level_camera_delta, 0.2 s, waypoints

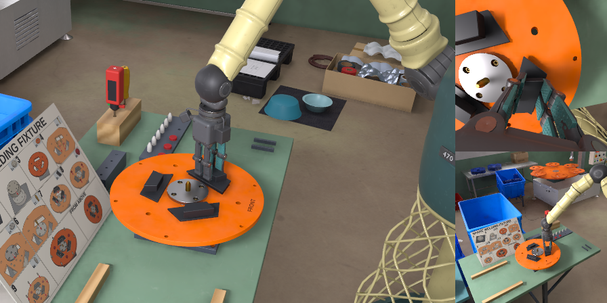R 22 790 1245, 2 100 2, 67 -3 74, 29. Base. Camera 911, 4 51 86, 100 -9 0

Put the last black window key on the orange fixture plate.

R500504500500500500471 B500500500
